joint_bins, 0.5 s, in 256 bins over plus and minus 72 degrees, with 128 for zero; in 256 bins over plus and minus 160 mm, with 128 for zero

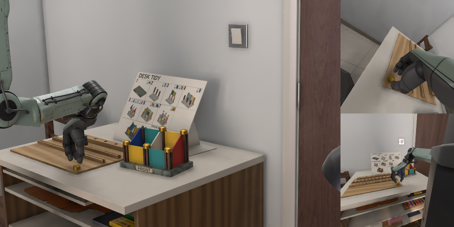R joints -46 -8 101 36 -84 -76, 228 331 52, 0 0 -100, -51 86 0, 29, tips 19 32 148, 30 80 150, 9 81 150, -13 48 80. Torso joints 811. Base. Camera 451 -1491 581, 6 98 -21, 100 -6 -4

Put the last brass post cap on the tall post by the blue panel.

128 129 121 129 134 124 58 128 130 128 129 125 128 128 126 128 128 128 128 128 128 128 128
